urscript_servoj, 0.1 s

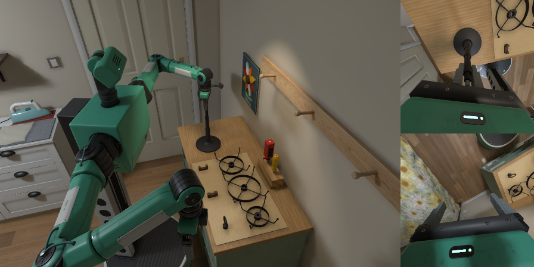R joints 104 78 -79 106 -80 112 -150, 477 -483 473, 0 -1 -100, 0 100 -1, 110. L joints 111 96 -111 126 89 -92 -152, 379 476 295, -2 0 -100, -6 -100 0, 18. Torso joints 750. Base. Camera 603 -915 1195, -15 77 -62, 99 15 -6
servoj([1.8157, 1.3592, -1.3872, 1.8481, -1.4046, 1.9626, -2.6179]) # right
rq_move(0) # right
servoj([1.9365, 1.6687, -1.9301, 2.2076, 1.5523, -1.6086, -2.6563]) # left
rq_move(214) # left
set_torso([0.750])
set_base([0.000, 0.000, 0.0000])

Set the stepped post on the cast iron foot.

servoj([1.8156, 1.3599, -1.3880, 1.8478, -1.4047, 1.9622, -2.6189]) # right
servoj([1.9245, 1.6704, -1.9146, 2.2094, 1.5548, -1.6047, -2.8300]) # left
rq_move(237) # left
set_base([0.000, 0.000, 0.0001])
